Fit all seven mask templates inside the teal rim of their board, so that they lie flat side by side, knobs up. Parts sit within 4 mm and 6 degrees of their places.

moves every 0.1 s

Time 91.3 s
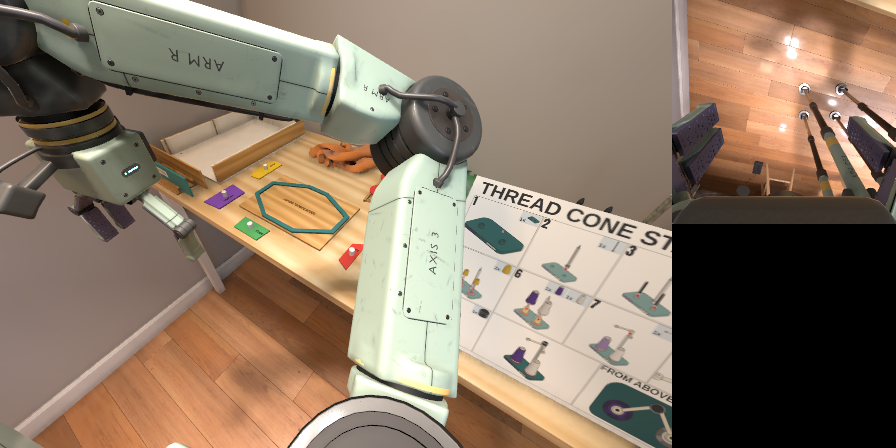C544 R440564309500600500594500466120e524534324

hold
B500501500
B501504499
B503508497
B505512496
B507516494
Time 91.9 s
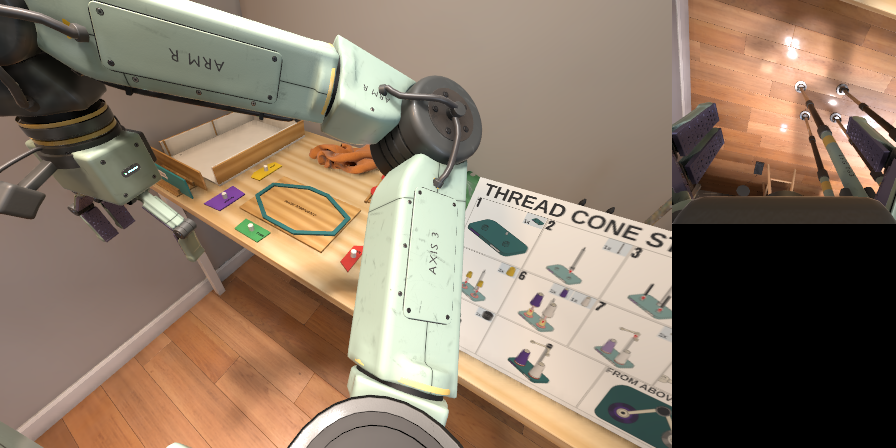C544 R440564310500600500594500466120e524534324

B508519493
B509523492
B510526491
B511529490
B513532489
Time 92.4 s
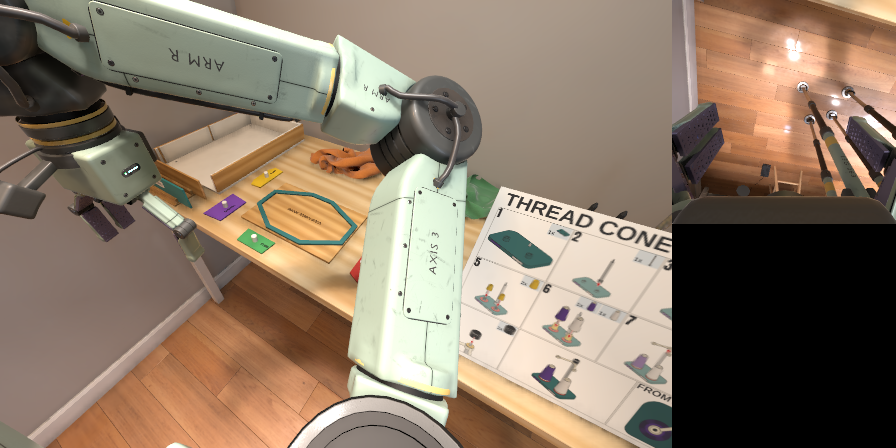C544 R440564310500600500594500466120e524534324

B514535488
B514536488
B515539487
B517541486
B517542485
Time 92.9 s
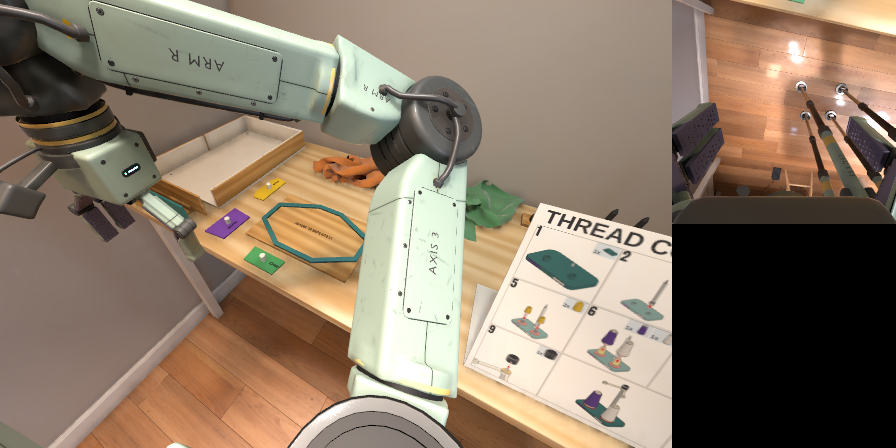C544 R440564310500600500594500466120e524534324

B517543485
B518544485
B518545484
B517543485
B517542485
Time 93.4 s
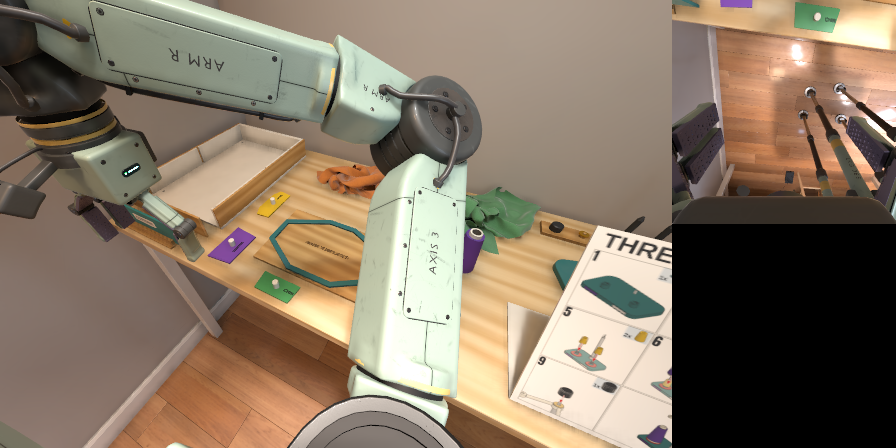C544 R440564309500600500594500466120e523534325

B517542485
B517542486
B516541486
B516539486
B514536487
